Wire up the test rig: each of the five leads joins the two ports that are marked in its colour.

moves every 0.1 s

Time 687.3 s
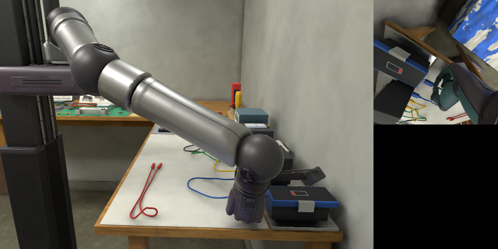C517 R537583384512527595494596473000t517538606i519553608m506543568r490541561l478540555e455509377

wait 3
Rt502506497i501494496m500501499r500501499l501500499
hold
Rt502507496i501492495m500501498r499501498l500501498
R502499502
R503499502t503509496i502491495m500500498r500501498l500501498
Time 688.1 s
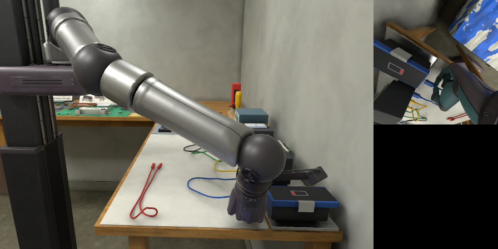C517 R538583384512527595494596473000t516537606i519553608m507545566r490542559l478541554e456510378

R504499502
R505498501t503510495i502490494m500500498r500501498
R505498501
hold
hold
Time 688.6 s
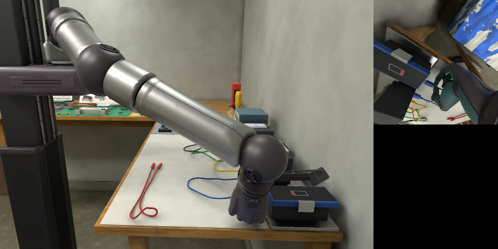C517 R539583383512527595494596473000t515538607i520553609m507545564r490543557l478541552e458510379

Rt503510494m500501499r500500499l500500499
hold
hold
hold
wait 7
R505497502
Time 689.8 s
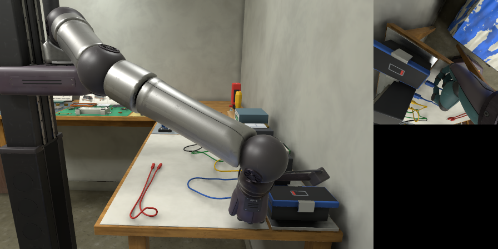C517 R539583383512527595494596473000t515538606i520553609m507545563r490543556l478541551e458510379

R507497502
R508496502
R509496502
hold
R508497503
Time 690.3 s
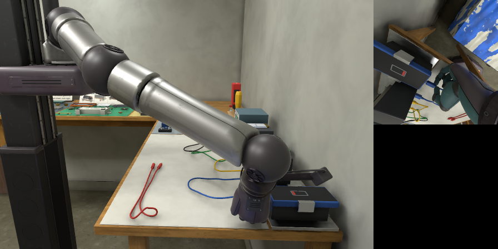C517 R540583383512527595494596474000t513538606i520554610m507545563r490543556l478541551e460510380

hold
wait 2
R506497503
R507497503
R509497504
hold
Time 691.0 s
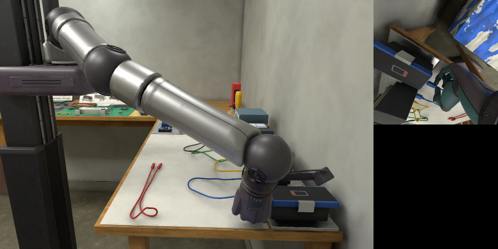C517 R540583383512527596493596474000t511538606i520554610m507545563r490543556l478541551e461510381

R509497504
hold
hold
hold
R509497503t509515492i503483488m500499500
R510497503t510520487i504478482
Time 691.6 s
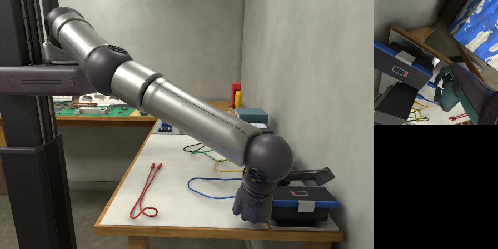C517 R541583383512527595493596474000t509538605i519554610m507545563r490543556l478541551e461510382

R511497504t511521487
R512497504
R511496504
hold
hold
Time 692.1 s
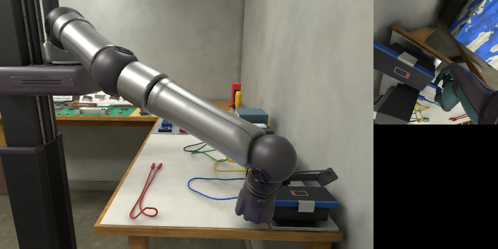C517 R542583383512527595493596474000t508539605i519554610m507545563r490543556l478541551e464511384

R502498504
R497500504t509516491i504482487
R495500504t503506497i501493496
Rt499499500i500501500
Rt499497500i500503500
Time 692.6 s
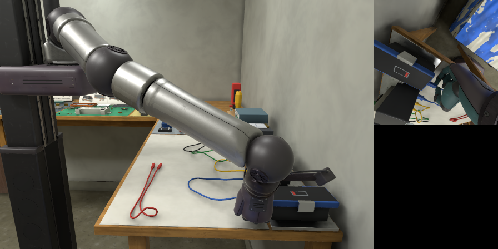C517 R542584384513527595494596474000t510538605i519555610m507545563r490543556l478541551e461510381

Rt499495500i500505500
Rt503492502i499508499m500499505r500499502l500499501
Rt506495501i499505498m500500506r500498506l501498505
R499499500t507499501m500500506r500498506l500499504
Ri500499499m500500506r500500502l500499503
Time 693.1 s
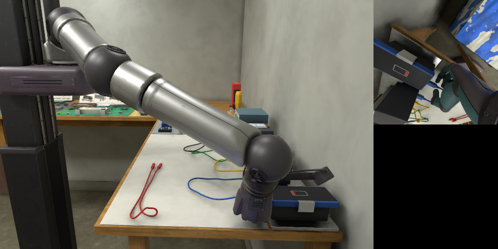C517 R541584384512527595494596473007t514531606i518562608m507544569r490541561l478540555e460510381

Rt503501500m500499505r500500502l500500502
Rm500500502r500500503
Rt501501500m500500502r500500503l501500502
Rr500500502
Rr500500502l500500502
Rl500500502
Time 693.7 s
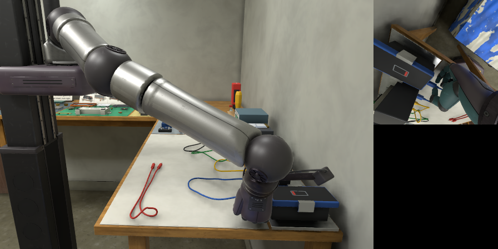C517 R541584384512527595494596473004t517533607i518561608m507543574r490541566l478539559e460510381

R498497496t500499500
R497494488
R493487481498498500500
R486480479496495501500
R477473484494492501500
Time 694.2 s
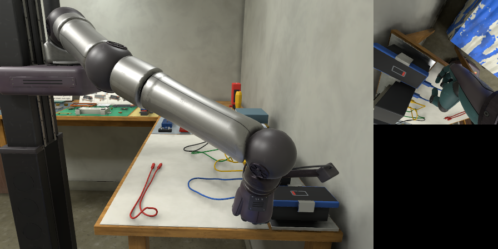C517 R538579378509530595494595471005t517532607i518561608m507543574r490541566l478539560e461508381

R468468493491489501500
R461470507488485500500
R457476520485482500500
R463485524487484500500e468463480
R477492518492489500500e485469491
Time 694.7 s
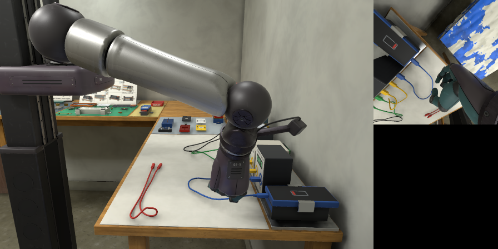C517 R522570382489547588503588453005t517532607i518561608m507543574r490541566l478539560e443493368

R490497509e500475499
R492499507497495499500t500502499i500499499e502477499
R482498517492489498500t501506497i501494497m500500498r500500498l501500499e492472497
R470498529486482497500t500502499i500498499m499500500r500499500l501500500
R464496536483478495500t501507497i501494498m500500498r500500498l500500498
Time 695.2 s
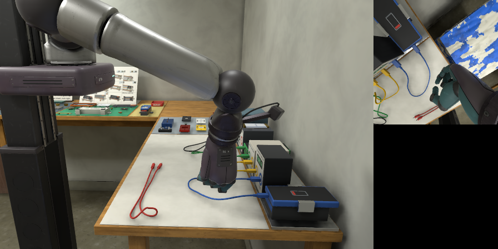C517 R514570388476557579513582444000t518536605i519558606m506543573r490540565l479539559e440481366

R464498538482475493500t500498502i500502502m500500501r500500501l500500501
R465499538482475491500l500500501
R466499538482474489500i499503502
R466499537483474488500
R465499537485474487500
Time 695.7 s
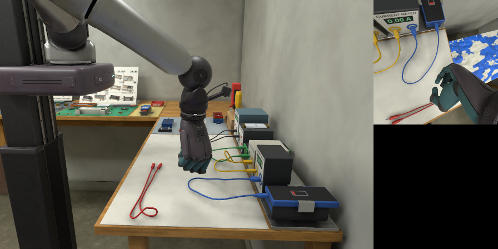C517 R499570403462579548547561436002t518534607i518560608m506543574r490540566l479539560e435464367

R465499538487474486500
R464500539488475485500e494478505
R464501540489475484500e492488501
R464502540491475483500e489502496
R465505540493476483500e486518491
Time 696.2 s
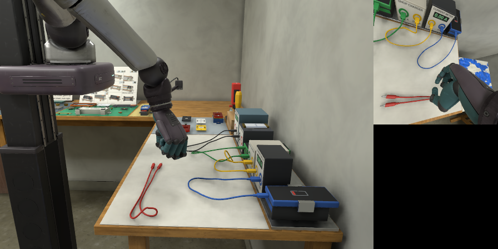C517 R486572416468592521577538449002t518534607i518560608m506543574r490540566l479539560e432455369

R468508541495477484500e486534487
R472513539496480485500e488548486
R479518536497483487500e492556487
R487524530498486489500e497557491
R494528524499488491500
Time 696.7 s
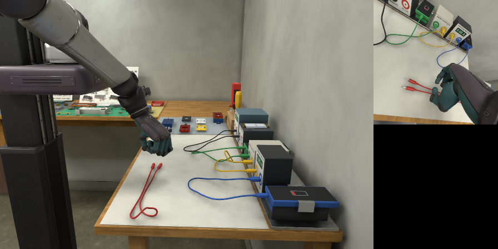C517 R475579433485599508595517475002t518534607i518560608m506543574r490540566l479539560e428475363

R499529519499491493500
R501527515499494495500e515533503
R501522512e519521504
R501517508e518512504
R500509504500499499500e510507504
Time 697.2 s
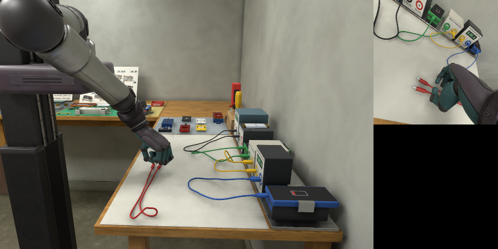C517 R475590438490599507598511482002t518534607i518560608m506543574r490540566l479539560e433488364

hold
hold
hold
hold
R501503503500501500500
R502507505
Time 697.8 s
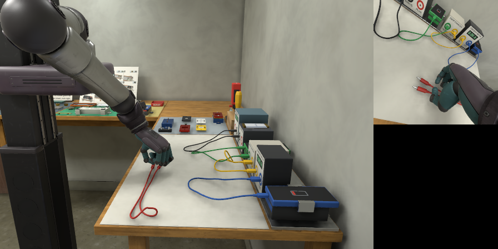C517 R475590438491599507598510482002t518534607i518560608m506543574r490540566l479539560e434490365

R502510506
R501511504
R500510502
R500508501
R500505501
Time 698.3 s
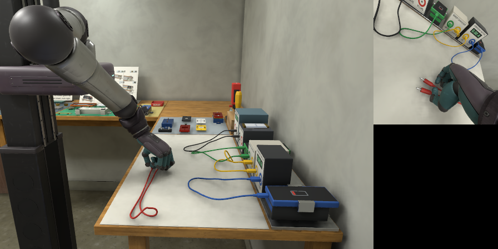C517 R476595440491599507598511481002t518534607i518560608m506543574r490540566l479539560e436494366

R500503501
hold
Rt500505500i501495500
hold
Ri500495500
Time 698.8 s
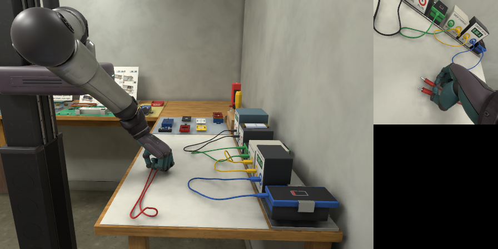C517 R476595440491599507598511481000t517538606i519556608m506543574r490540566l479539560e437495366

Ri500495500
Rt501500499i501497498r500500499l500500499
Rt501502498i501495497m500500498r500500497l500500498
Rt501503498i501495497m500500497l500500497
R499498500m500500497r500500497
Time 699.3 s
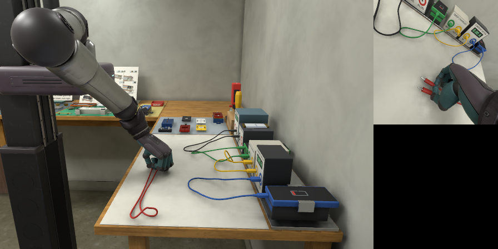C517 R476595440491599507598511481000t518538606i519553608m507543572r490540564l478539558e437495366

R499494500m500500497r500500497l501501498
R499489500t500504498m500500497r500500497l501501498e497492498
R500484500m500500497r500500497l501501498e497487497
R499480501m500500497r500500497l500500498e498485498
R499479501e499483498
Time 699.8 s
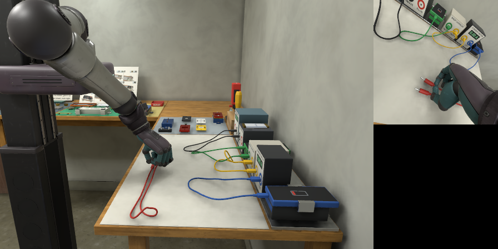C517 R476591440491599507598511481000t518538606i519553608m507543568r490540560l479540554e436491365

R499485501m500500497r500501498l500500498
hold
R500497501
Rm500501499r499501499l500501499
hold
hold
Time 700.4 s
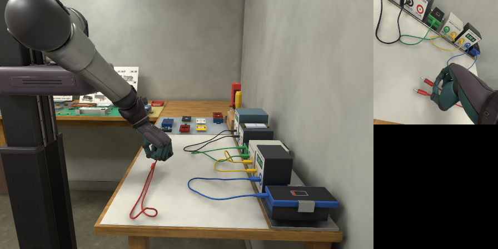C517 R476587440491599507598510481000t518538606i519553608m507544564r490542557l478541552e436488365

R504490503501503501500
R509481506501506501500
R517473512501511501500e520495507
R522472516500515502500e528503510
R529477523501520503500
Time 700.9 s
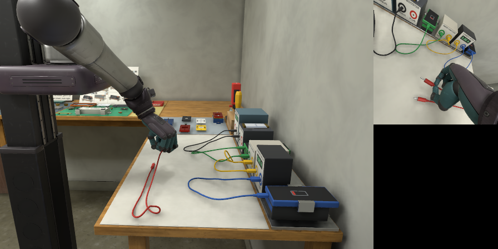C517 R481579443490599509595512471000t517538606i519553608m507544564r490542557l478541552e442486367

R534484528502525504500
R538490532502529504500e552537531
R538494534503531504500t501505498i501495498m500501499r500501499e550540536
R537497534503533504500t501506497i501494497l500500499e547539540
R536499533503533503500t501507497i501493496e541538541
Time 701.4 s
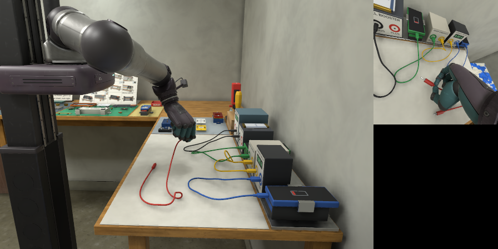C517 R497575457490598517573519435000t518538606i519553608m507545563r490543556l478541552e463500380

R536500533504533503500t501508496i502492495
R535502532504533502500t501509495i502491494e536521543
R536502532504533502500t501510495e538503543
R537503532504532501500e538492543
R537504531504529500500e531495540
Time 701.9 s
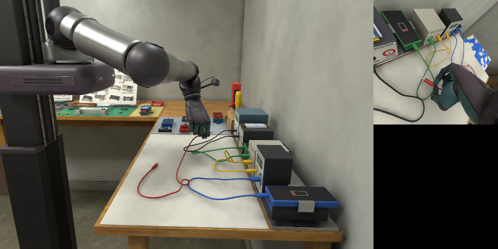C517 R514575471497596526533526409000t517538606i520553608m507545563r490543556l478541551e479507398

R536506528504526500500
R533511522504522500500
R531515516503518500500
R527518509502514499500
R524518503502510499500
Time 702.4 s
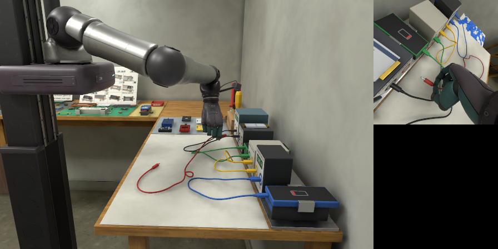C517 R529581481506595530502530405000t517538606i519553608m507545563r490543556l478541551e487510413

R521513500
R519506499t502507497i501493496
R512501499500501500500t501504498i500495497
hold
Ri501495497
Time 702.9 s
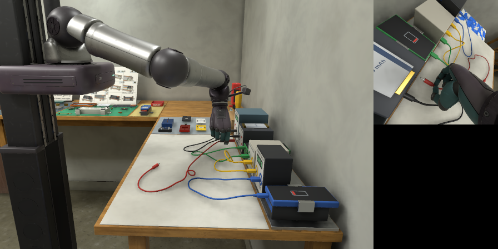C517 R536584481507595531497531405000t517538606i519553608m507545563r490543556l478541551e488511416

hold
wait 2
R502499499500501498500
R505498499500501497500
R506498499e500503502
R505499499
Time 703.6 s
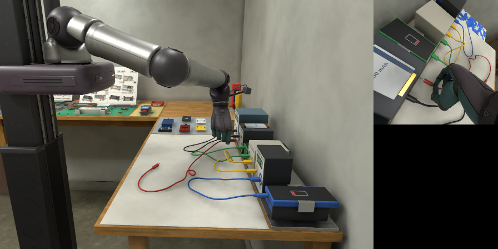C517 R538584481510595531497531405000t517538607i519553608m507545563r490543556l478541551e488511416

R504499499
R504499499
R504499499
R503499499
R502499499
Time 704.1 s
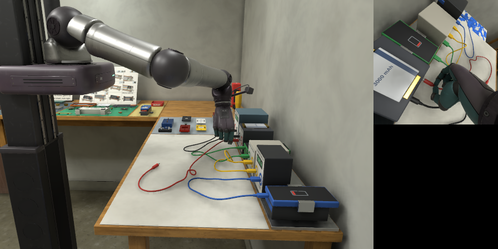C517 R540584481510595531497531405000t517538606i519553608m507545563r490543556l478541551e488511417

Rt501505498
Rt501506497i501494496
Rt502507496i502493495
Rt502508496i502492495
Rt502509495i502491494
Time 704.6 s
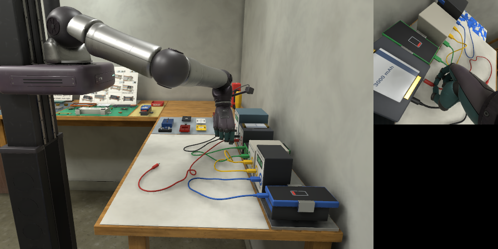C517 R540584481510595531497531405000t517538606i521553609m507545563r490543556l478541551e488511417

Rt502510494i500490493
Rt502510495
Rt502509495i501491494
Rt502510495i500489493
R502498499
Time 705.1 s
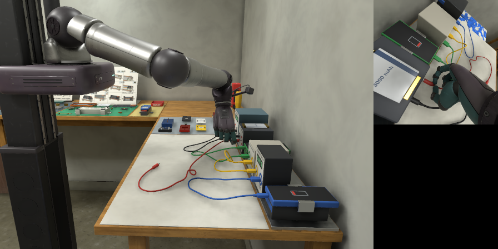C517 R540584481510595531497531405000t517539606i523554610m507545563r490543556l478541551e488511417

R503498499
R504499499t503509496i502491494
R506499499t503509495i502490493
R507499499t503510495i502489493
R507499499
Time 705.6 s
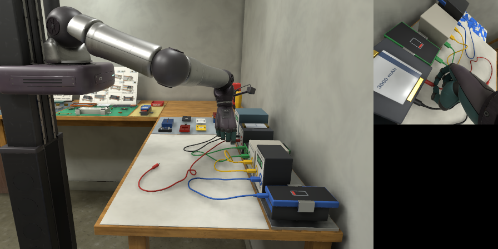C517 R541584481510595531497531405000t516539606i520553609m507545563r490543556l478541551e489511418

R508499499
R509498499
R509498500
hold
R508498499
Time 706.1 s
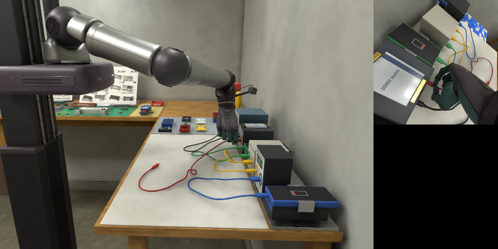C517 R543584481510595531497531405000t515539607i520553610m507545563r490543556l478541551e489510419

hold
hold
R501499499
R498500499
R497500500t503507496i500492494m500499502r500499502l501500501
Rt502500498i499500497m500498507r500498506l501499503
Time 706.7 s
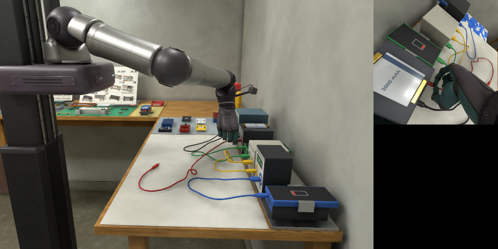C517 R543584481510595531497531405000t516538607i520553609m507545563r490542557l478541551e489510418

Rt502495499i499507498m500500508l501498507
Rt502494500i499509499m500500504r500499507
R498499499m499500505
Rt500498501i499502501r500500502l500500502
Rm500500502r500500501
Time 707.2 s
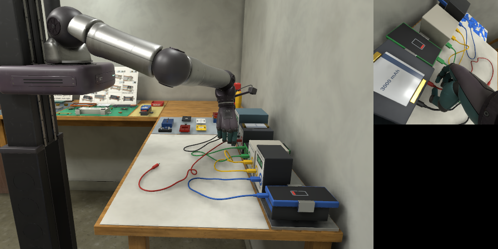C517 R543584481510595531497531405005t518532607i518562608m506544573r490540565l479539558e489510418

Rm500500501r500500501l500500501
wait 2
R498490497t500497500i500503500
R495480494
R487471492500497500500
R476469491499494500500e494489479
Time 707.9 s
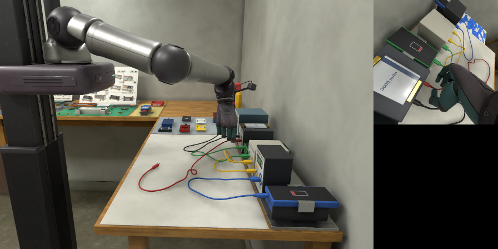C517 R541579479510595531498531405009t518530607i518564608m506544574r490540566l478539559e489508415

R463474489498490500500e489491472
R455482487498487500500
R465491489499490500500e492484478
R481496494499494501500e501473490
Re508466501
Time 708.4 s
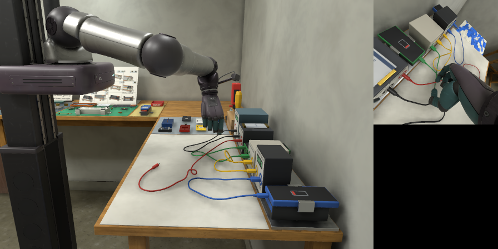C517 R527572475506595530511529405009t518530607i518564608m506544574r490540566l478539559e485502405

Re510460505
R494499496500498500500t500501499i500499499e506458501
R478500485499491500500t500504498i500496498m500500499r500500499l501500499e497461489
R462502473498483500500t500501499i500499499m500500501r500499500l501500500e486471474
R451504465497477500500t500504499i500496499m500500499r500500499l500500499e477479465
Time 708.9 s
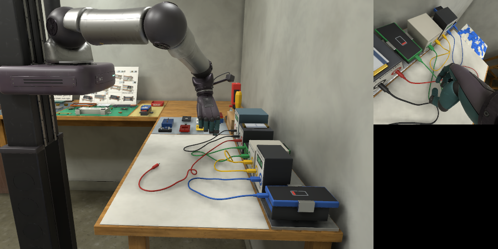C517 R521572471503596529520528406006t518532605i518562607m506543574r490540566l479539559e486485403

R449506462496474500500t501507498i501494498m500500497r500500497l500500497e473483463
R450507461496472500500t501508497i502492497e470483464
R451508462496472499500t500497501i500502501m500500502r500500502l500500502e468482465
R451507461496472499500t499495503m500500502r500500502l500500502e465480466
R451508462496473499500m500500502r500500502e464480468
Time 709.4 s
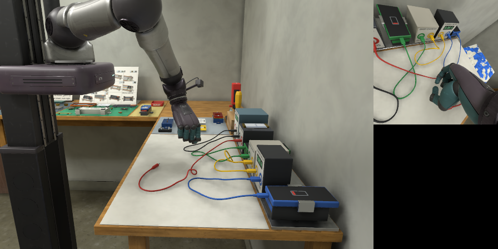C517 R499575454493597523556522420002t518534605i519560607m506543573r490540565l479539559e473477387

R451508462496474498500i499502501m500500501r500500501l500500501e462480470
R452508464497476498500t500499500e460481472
R454509467498479498500e459487475
R457510471498482499500e463490479
R461514478498486499500e470500482
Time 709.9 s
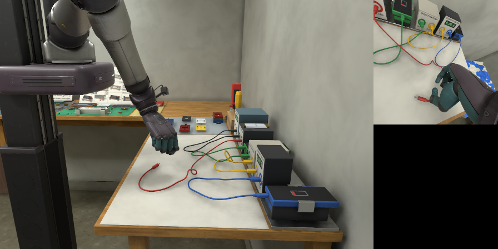C517 R479580438489598515581517444005t517532606i518562608m506543574r490540566l478539560e456470375

R466517486499489499500e477510486
R476520499499492499500e491523491
R486522508499494499500
R494520513
R498516512
